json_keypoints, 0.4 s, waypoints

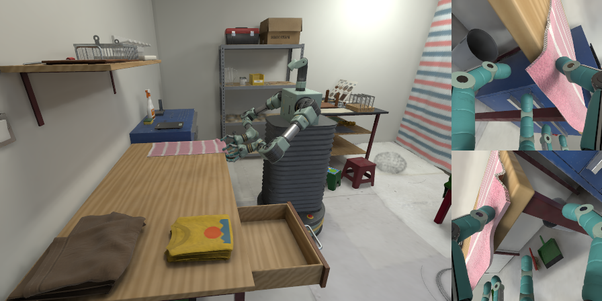R 537 -89 744, 94 10 -31, -31 -3 -95, 96, tips 0 -52 146, 50 29 147, -50 29 147. L 538 93 746, 95 -10 -31, 30 -3 95, 58, tips 0 49 146, 27 -16 145, -27 -15 144. Base. Camera 666 1478 1379, -8 -92 -39, -100 9 -1
{"right": {"points": [423.9, -101.4, 781.3, 555.2, -87.2, 798.6, 519.1, -90.6, 688.8], "thumb": [0.0, -52.1, 146.4], "index": [49.9, 28.7, 147.0], "middle": [-49.9, 28.9, 146.5]}, "left": {"points": [423.9, 104.5, 782.5, 549.5, 91.6, 782.8, 525.7, 93.9, 708.6], "thumb": [0.0, 48.6, 146.3], "index": [27.1, -15.8, 144.6], "middle": [-27.0, -15.3, 144.4]}, "base": [0.0, 0.0, 0.000]}

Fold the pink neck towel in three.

{"right": {"points": [423.2, -101.2, 786.7, 554.6, -87.0, 804.4, 518.5, -90.5, 694.0], "thumb": [0.0, -56.0, 146.7], "index": [48.9, 28.7, 147.0], "middle": [-49.7, 28.7, 146.5]}, "left": {"points": [424.1, 103.9, 789.9, 549.2, 91.1, 788.2, 526.1, 93.9, 717.0], "thumb": [0.0, 40.9, 145.9], "index": [24.9, -14.3, 145.0], "middle": [-25.1, -14.5, 144.8]}}
